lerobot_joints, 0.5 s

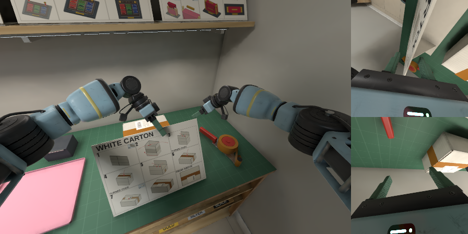R joints 99 25 -96 49 111 -45 -31, 721 -177 192, 45 45 -77, -71 70 0, 100. L joints 97 20 -81 67 118 -84 -20, 515 31 253, -32 -52 -79, 82 26 -50, 50. Torso joints 491. Base. Camera 134 -5 627, 78 -4 -62, -6 -100 0
{"right_j1.pos": 98.7, "right_j2.pos": 25.2, "right_j3.pos": -96.2, "right_j4.pos": 49.1, "right_j5.pos": 111.4, "right_j6.pos": -44.6, "right_j7.pos": -31.1, "right_grip.pos": 91, "left_j1.pos": 97.4, "left_j2.pos": 20.4, "left_j3.pos": -81.1, "left_j4.pos": 67.3, "left_j5.pos": 118.1, "left_j6.pos": -84.1, "left_j7.pos": -20.5, "left_grip.pos": 45, "t1.pos": 491.4, "forward.pos": 0.0, "left.pos": 0.0, "turn_left.pos": 0.0}

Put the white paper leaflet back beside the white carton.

{"right_j1.pos": 98.5, "right_j2.pos": 25.1, "right_j3.pos": -96.2, "right_j4.pos": 48.8, "right_j5.pos": 111.4, "right_j6.pos": -44.7, "right_j7.pos": -31.3, "right_grip.pos": 91, "left_j1.pos": 103.4, "left_j2.pos": 21.0, "left_j3.pos": -79.7, "left_j4.pos": 59.8, "left_j5.pos": 121.7, "left_j6.pos": -92.6, "left_j7.pos": -23.9, "left_grip.pos": 45, "t1.pos": 491.8, "forward.pos": 0.0, "left.pos": 0.0, "turn_left.pos": 0.0}
